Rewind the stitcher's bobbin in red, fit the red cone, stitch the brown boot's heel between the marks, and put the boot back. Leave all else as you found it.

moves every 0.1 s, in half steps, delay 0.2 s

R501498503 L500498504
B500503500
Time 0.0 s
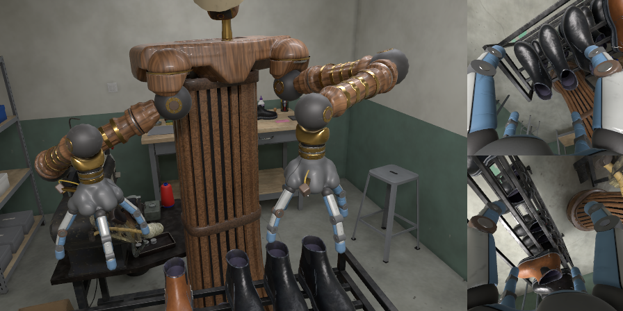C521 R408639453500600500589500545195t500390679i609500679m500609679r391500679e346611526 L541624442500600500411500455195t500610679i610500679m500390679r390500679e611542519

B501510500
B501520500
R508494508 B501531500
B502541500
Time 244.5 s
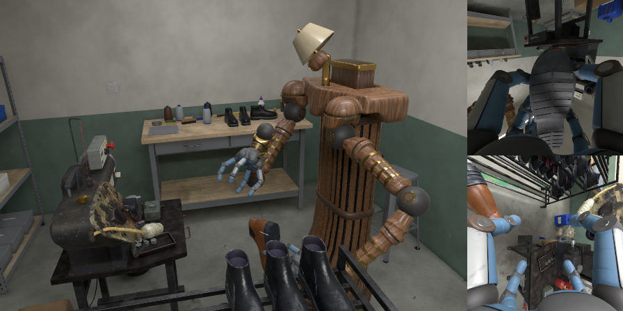C521 R495673605448567448416470545134t500423679i577500679m500577679r423500679e521710702 L533748574425509565456567440089t500572678i540497678m506463678r431500678e656665540

R528480510513480525500 Lt502472495
R528482510513480525500 Lt502472495m485540476
R529480508513478527500 Lt502472495
R531480509513478527500 Lt502472495
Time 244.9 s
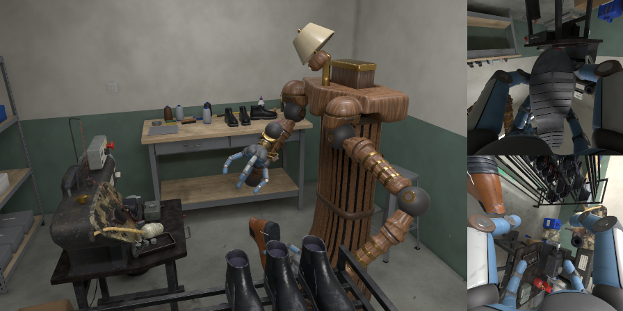C521 R501669606443561445419449527134t500423679i577500679m500577679r423500679e517708703 L533748574425509565456567440089t500572678i540497678m506463678r431500678e656665540

R528480510513480525500 Lt502472495m485540477
R527482509511480524500 Lt502472495
R517488507 Lt502472495
R507494505501496503500 Lt502472495
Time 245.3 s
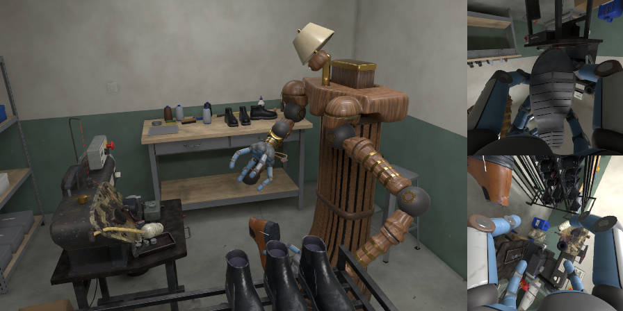C521 R508664607440555442428431509134t500423679i577500679m500577679r423500679e514706704 L533748574425509565456567440089t500572678i540497678m506463678r431500679e656665540

Lt502472495
R501498503500500500500 Lt502472495m484540476
Lt502472495
Lt502472495i460516477m484540477
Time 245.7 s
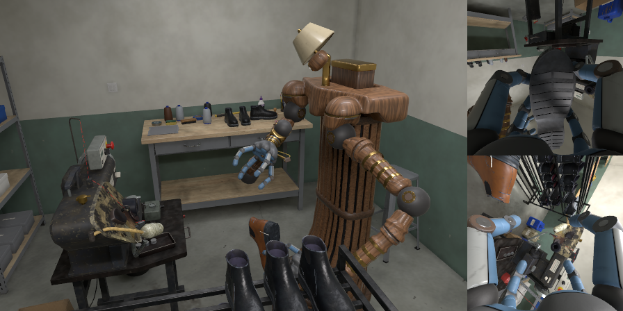C521 R510663608440553440432427502134t500423679i577500679m500577679r423500679e513705705 L533748574425509565456567440089t500572678i540497678m506463678r431500679e656665540

L499496502t502472495m484539477
Lt502472495
Lt502472495m484540477r531477491
L501496503t502471495
Lt502471495
Lt502471495m483539477
Rt500506502i498501502m500498501r503500501 Lt502471495
Rt500530507i489502506m500489506r511501506 Lt502471495
Rt500558504i474504510m499471510r526502510 Lt502471495
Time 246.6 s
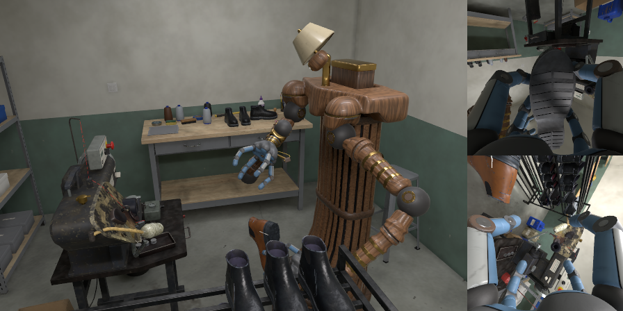C521 R509663608440553440432427502134t500423679i577500679m500577679r423500679e513705704 L532748574425509565456567440089t500572678i540497678m505463678r431500679e656665540

Rt500579490i465504509m499463509r535503509 Lt502471495
Rt500574477i467504505m499464505r533503505 Lt502471495
Ri476502501r524502501 Lt502471495
Rm500487499 Lt502471495
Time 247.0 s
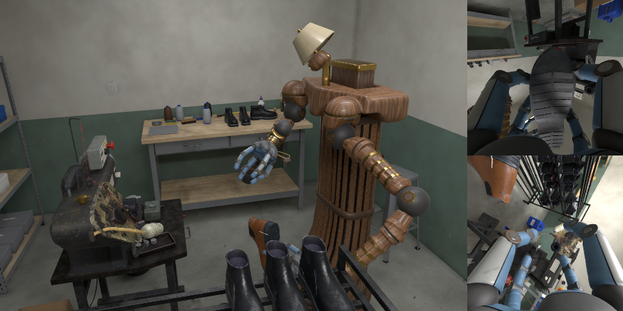C521 R509663608440553440432427502057t500479684i557503689m500556689r442502689e513705704 L532748574425509565456567440089t500572678i540497678m505463678r431501679e656665540

Rt500505496i493500498r508500499 Lt502471495i460517477m482539477
Rt500498502i484498488m500492490r516498488 Lt502471495
Rt500488509i493496471m500493471r507497470 Lt502471495
Rt500483511i503496452m501499451r501497452 Lt502471495
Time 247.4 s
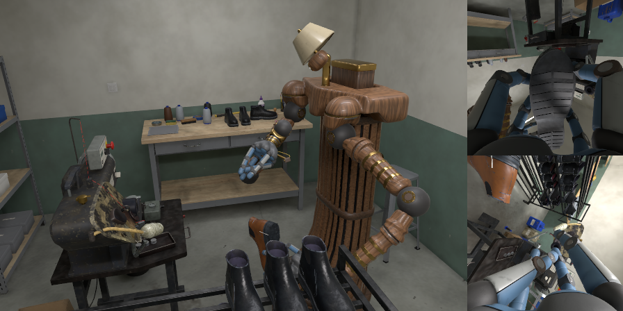C521 R509663608440553440432427502000t500524664i534505690m499534690r466504690e513705704 L532748574425509565456567440089t500572678i540497678m505463678r431501679e656665540

Rt500479513i512497459m501506451r488498455 Lt502471495
Rt500472517m501499462r487499473 Lt502471495
Rt500485508i507499492m500502486 Lt502471495
Ri505500496m500502495r495500497 Lt502471495
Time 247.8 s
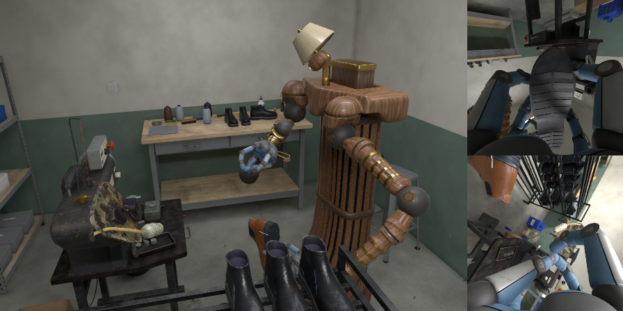C521 R509663608440553440432427502000t500515670i526501644m500533651r476500643e513705704 L532748574425509565456567440089t500572678i540497678m505463678r431501679e656665540

Ri503500496 Lt502471495
Lt502471495m481539477 B501500500
Ri500500498 Lt502471495 B506499500
Lt502471495r532476491 B514499500
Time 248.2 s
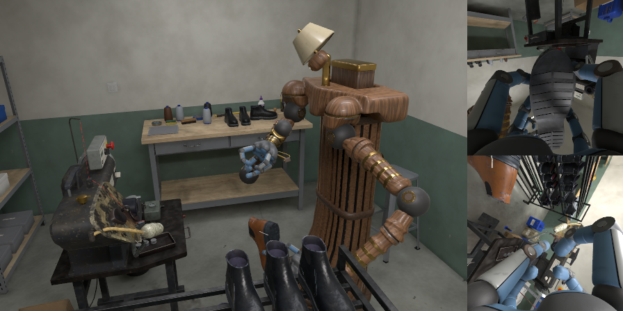C521 R509663608440553440432427502014t500500678i534500634m500534633r466500632e513705704 L532748574425509565456567440089t500572678i540497678m505463678r431501679e656665540

Lt502471495i461518477 B522500501
R495502502 Lt502471495 B529500501
Lt502471495 B535500500
Lt502471495 B540500500
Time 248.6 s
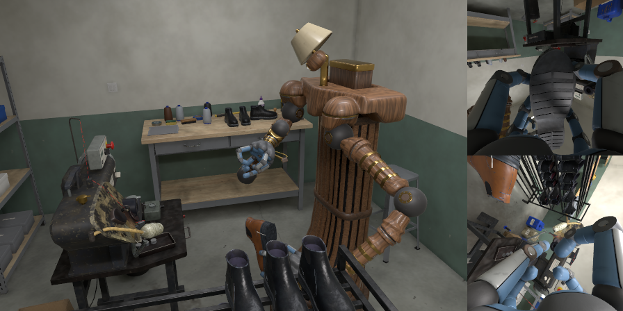C521 R505663606440553440432427503014t500500678i534500632m500534632r466500632e508705703 L528748573424509565456567440089t500572678i540497678m505463678r431501679e651665539

Lt502471495 B545500501
Lt502471495 B549500501
Lt502471495m480539477 B552500501
Lt502471495 B554499500
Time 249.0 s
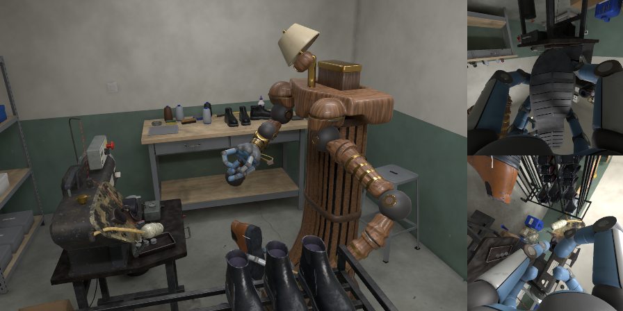C521 R488663601440553440432427502014t500500678i534500632m500534632r466500632e491705698 L511748567424509565456567440089t500572678i540497678m505463678r431501679e634665534

Lt502471495 B556499501
Lt502471495 B556500501
Lt502471495 B554500501
Lt502471495 B552500500
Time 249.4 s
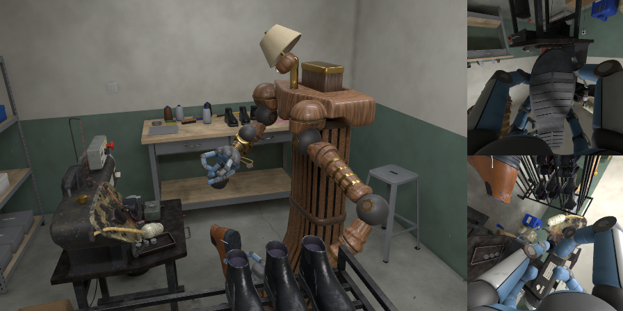C521 R466663594441553440432427502014t500500678i534500632m500534632r466500632e469705691 L489748561424509565457567440089t500572678i540497678m505463678r431501679e612665528

Lt502471495 B549500500
Lt502471495i461519477 B546499501
Lt502471495 B541499501
Lt502471495 B535500500
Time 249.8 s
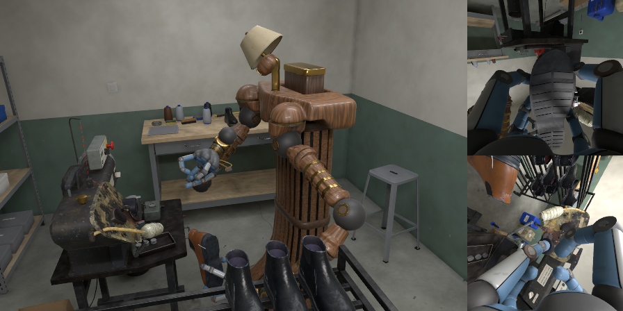C521 R444663587441553440432427502014t500500678i534500632m500534632r466500632e447705684 L467748554424509565457567440089t500572678i540497678m505463678r431501679e591665521

Lt502471495m479539477 B529500500
Lt502471495 B522500501
Lt502471495 B515500501
Lt502471495 B507500500
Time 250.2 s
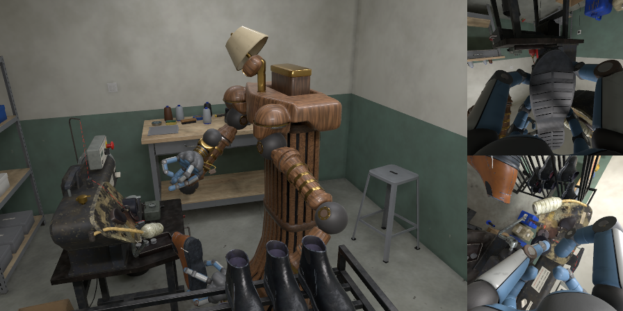C521 R428663583441553440432427502014t500500678i534500632m500534632r466500632e431705680 L452748549424509564457567440089t500572678i540497678m505463678r431501679e576664517

Lt502471495
Lt502471495
Lt502471495
Lt502471495
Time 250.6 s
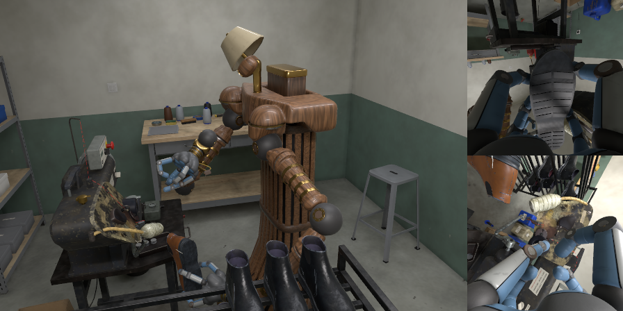C521 R425663581441553439432427502014t500500678i534500632m500534632r466500632e427705678 L448748548424509564457567439089t500572678i540497678m505463678r431501679e572664516

Lt502471495
Lt502471495
Lt502471495
Lt502471495i461520477
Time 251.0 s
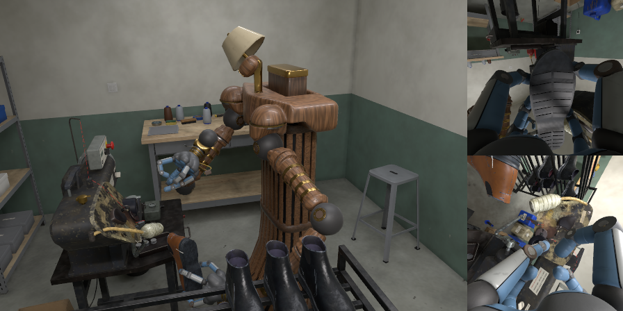C521 R425663582441553439432427502014t500500678i534500632m500534632r466500632e428705679 L448748548424509564457567439089t500572678i540497678m505463678r431501679e572665516

Lt502471495m478539477
L501498503t502471495
L477498488t502471495
L439498464500500500500t502471495
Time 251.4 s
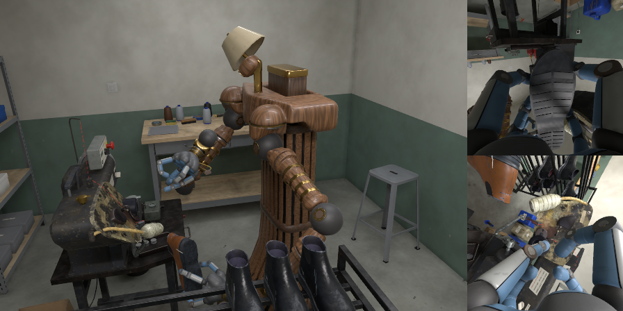C521 R425663582441553439432427502014t500500678i534500632m500534632r466500632e427705679 L448748548424509564457567439089t500572678i540497678m505463678r431501679e572665516

L417498450t502471495
L412498450t502471495
L426496475499500497500t502471495
L444494509497504497500t502471495e443494485
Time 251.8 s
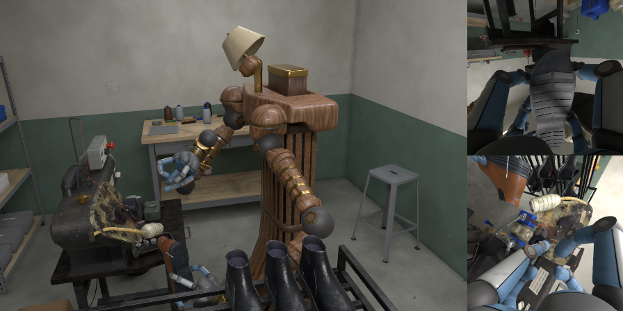C521 R425663582441553439432427502014t500500678i534500632m500534632r466500632e427705679 L437748541424509565457567440089t500572678i540497678m505463678r431501679e562667513

L458494528495506496500t502471495
L459494535493506495500t502471495
L457496534492508494500t502471495
L458500532487512490500t502471495
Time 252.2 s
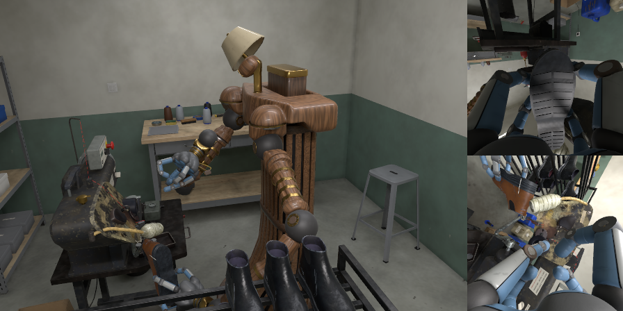C521 R425663582441553439432427502014t500500678i534500632m500534632r466500632e427705678 L424748541427512567456567440089t500572678i540497678m505463678r431501679e549667510

L461502531482512486500t502471495
L465502531478508486500t502471495
L480500522482504490500t502471495
L494498510t502471495i461521477m478539477
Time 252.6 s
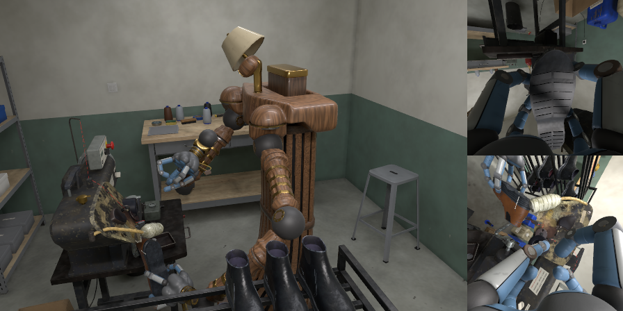C521 R425663581441553439432427502014t500500678i534500632m500534632r466500632e427705678 L415750548434524571457565437089t500572678i540497678m505463678r431501679e537660507

Lt502471495
Lt502471495
L502496501500500500500t502471495m477539477
Lt502471495
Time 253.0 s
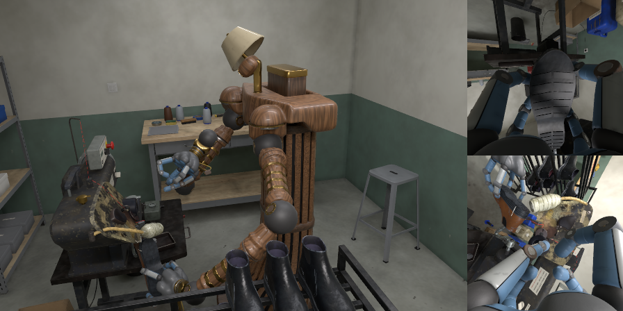C521 R425663582441553439432427502014t500500678i534500632m500534632r466500632e427705678 L412751551436533570458562433089t500572678i540497678m505463678r431501679e533655505

Lt502471495
Lt502471495
Lt502471495
Lt502471495
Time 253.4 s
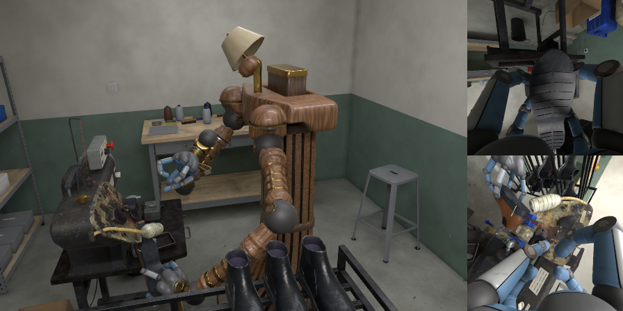C521 R425663582441553439432427502014t500500678i534500632m500534632r466500632e427705678 L412751550436533570459562433089t500572678i540497678m504463678r431501679e532655505

Lt502471495
Lt502471495
Lt502471495
Lt502471495
Lt502471495
Lt502471495
L505494504503500499500t502471495
L518492514509496489500t502471495i461522477
L530488526516490478500t502471495
L537484531520488474500t502471495
L537484531520488474500t502471495
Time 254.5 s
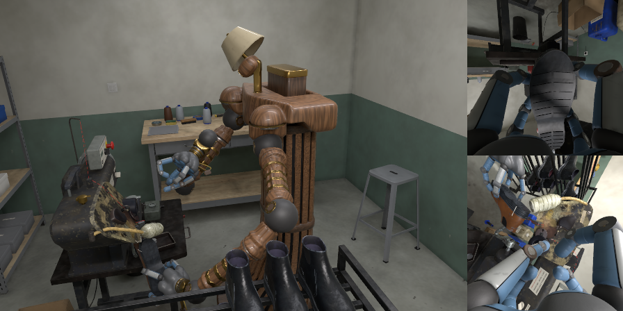C521 R425663581441553439432427502014t500500678i534500632m500534632r466500632e427705678 L414750552437534570464567435089t500572678i540497678m504463678r431501679e533653505

L529484525520488474500t502471495
L521480522520488474500t502471495e489460495
L519476523517486475500t502471495
L521472526517486475500t502471495
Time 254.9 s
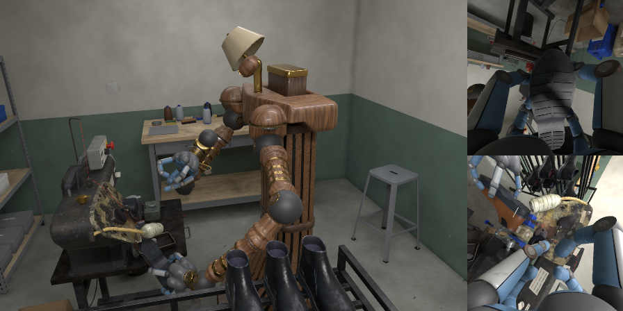C521 R425663582441553439432427502014t500500678i534500632m500534632r466500632e427705678 L421747558437537569486581444089t500572678i540497678m504463678r431501679e536645504

L524470530518484473500t502471495m476539477
L524468530518484473500t502471495
L524468530518484473500t502471495
L524468532519484471500t502471495
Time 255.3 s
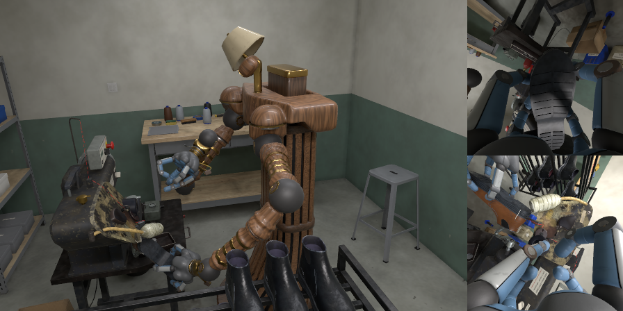C521 R425663582441553439432427502014t500500678i534500632m500534632r466500632e427705678 L426742564438541567509588454089t500572678i540498678m504463678r431501679e536635503

L521468533521482472500t502471495
L517466531520482474500t502471495m476539476
L511464531520484474500t502471495
L508462532520484474500t502471495r533476490
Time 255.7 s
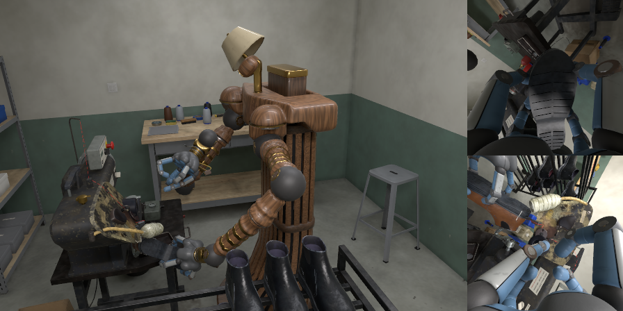C521 R425663582441553439432427502014t500500678i534500632m500534632r466500632e427705678 L431736570438545564532589468090t500572678i540497678m505463678r430501679e538624504

L507462531519482475500t502470495
L507462529519482475500t502470495i460523476
L501462524521482476500t502470495
L492464518520484478500t502470494
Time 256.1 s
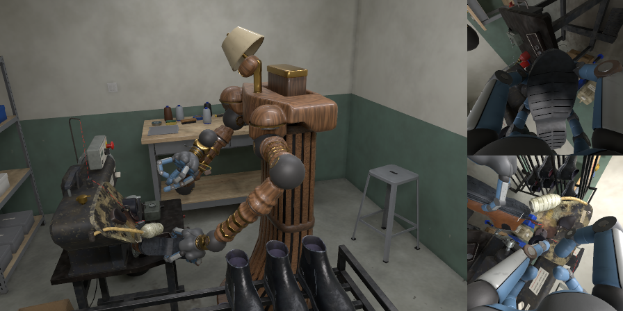C521 R425663582441553439432427502014t500500678i534500632m500534632r466500632e427705678 L432728576439549562552584485091t500573678i540496679m504462679r430502679e537615505

L486472503513488484500t502470494
L482482492508492490500t502469495e481482503
L487492490t502469495e494498500
Lt502469495
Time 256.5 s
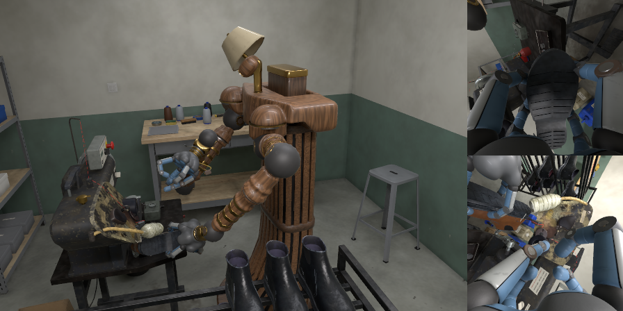C521 R425663582441553439432427502014t500500678i534500632m500534632r466500632e427705678 L430721579440551562564576500092t500574678i541496679m505462679r429503679e533606506

L502498501t502469495
Lt502469495
Lt502469494r535474490
Lt502469495m475542474
Lt502469495i458527475
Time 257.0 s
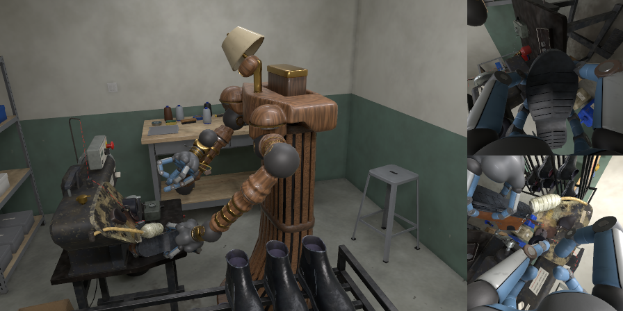C521 R425663582441553439432427502014t500500678i534500632m500534632r466500632e427705678 L429721578440550562565576501094t500574678i542494679m505460679r429503679e533606506

Lt502469495
L502498501t502469495
L504498500500500500500t502469495
L507498499501500503500t502469495
L504500500t502469495i457528474
L504502502500498500500t502469495
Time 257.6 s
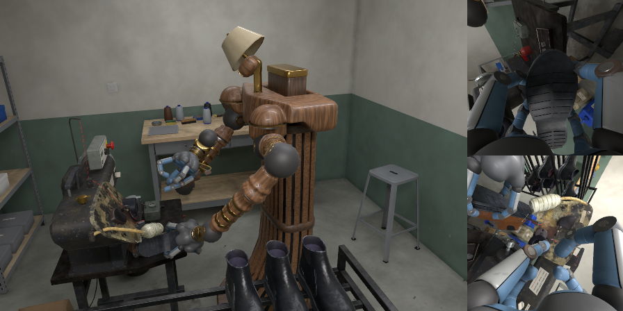C521 R425663582441553439432427502014t500500678i534500632m500534632r466500632e427705678 L429721578440550563564577500095t500574678i542492679m505459679r428504679e533606506

L504502502t502469495
Lt502469495
Lt502468495m475545474
Lt502468495
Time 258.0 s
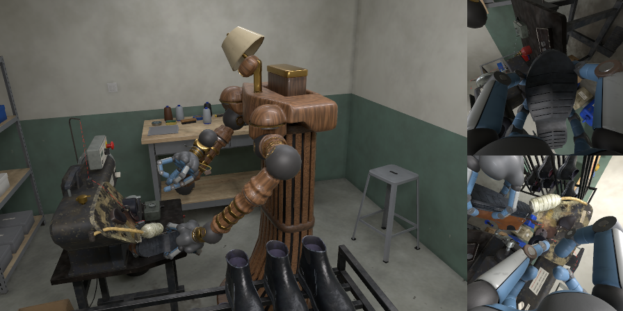C521 R425663582441553439432427502014t500500678i534500632m500534632r466500632e427705678 L429722577439549563563578500096t500574678i542492679m505458679r428504679e534607506

Lt502468495
Lt502468495
Lt502468495m475545473
Lt502468495r537472490
Lt502468495
L503496503t502468495
L503492503t502468495
L505492504t502468495
L507496505t502468495
L505500504t502468495
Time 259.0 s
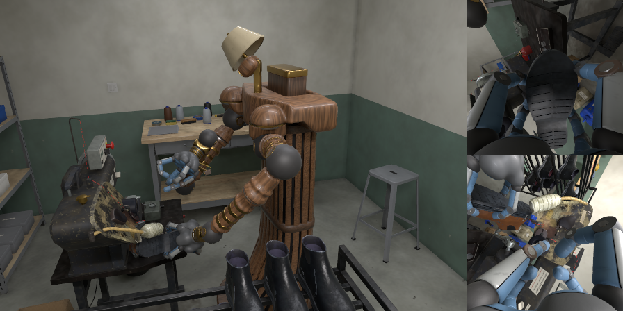C521 R425663582441553439432427502014t500500678i534500632m500534632r466500632e427705678 L430721577439549563563578500097t500575678i542492679m505458679r427505679e534607506

L503502503t502468495
Lt502468495
L504502502t502468495
L504504502t502468495
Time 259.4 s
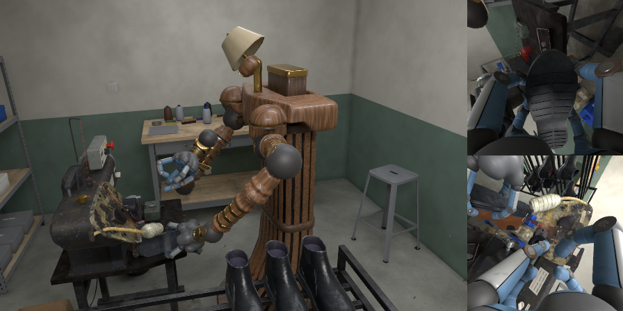C521 R425663582441553439432427502014t500500678i534500632m500534632r466500632e427705678 L430721578439549563563578500097t500575678i542492679m505458679r427505679e535607506

Lt502468495
L504502502t502468495
Lt502468495
Lt502468495
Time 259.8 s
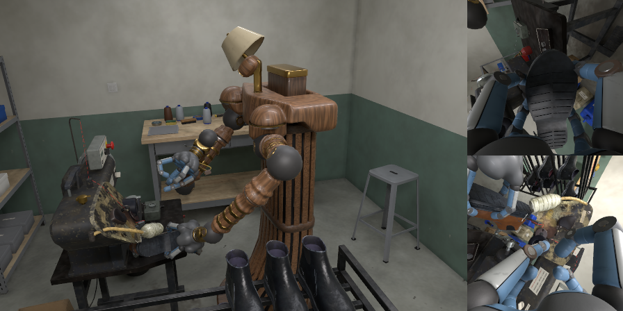C521 R425663582441553439432427502014t500500678i534500632m500534632r466500632e427705678 L430722578439549563562578500097t500575678i542492679m505458679r427505679e535608506

Lt502468495
Lt502468495
Lt502468495
R495498496501502498500 Lt502468495
R470498472500514494500 Lt502468495
R445498449501524487500 Lt502468495
R436498436501528483500 Lt502468495
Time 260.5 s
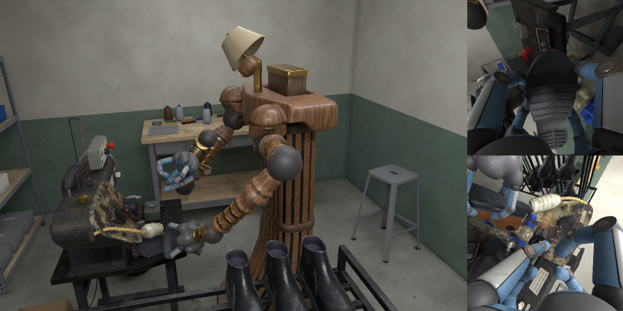C521 R425663581441554440432427502014t500500678i534500632m500534632r466500632e427705678 L430722578439549563562578499097t500575678i542492679m505458679r427505679e535608506

R436496436501528483500e499452450 Lt502468495
R435496438500528485500e499448452 Lt502468495
R434494440497528486500e501446451 Lt502468495
R435496438497528486500e506444448 Lt502468495
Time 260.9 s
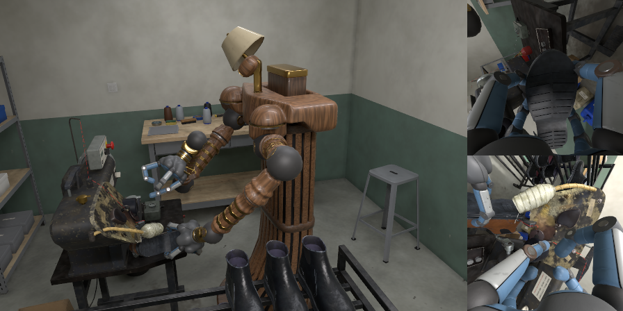C521 R411664569437562453425435515014t500500678i534500632m500534632r466500632e428696667 L430722578439549563562578499097t500575678i542492679m505458679r427505679e535608506

R439498444499526487500e507444451 Lt502468495
R450504464499514493500 Lt502468495
R462512486 Lt502468495
R472516499497500501500 Lt502468495
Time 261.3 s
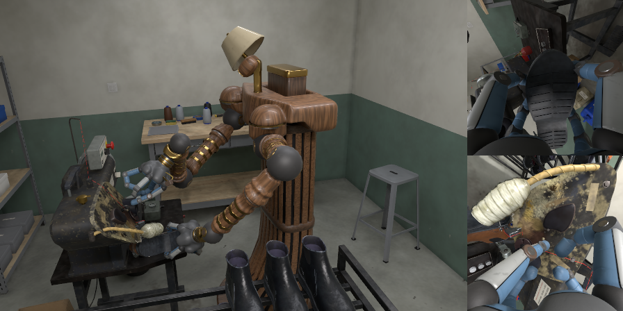C521 R396664556436569467423444531014t500500678i534500632m500534632r466500632e428683656 L430722578439549563562578499097t500575678i542492679m505458679r427505679e535608506

R480514500 Lt502468495
R496514500 Lt502468495
R508516501 Lt502468495m475546472
R513516505 Lt502468495
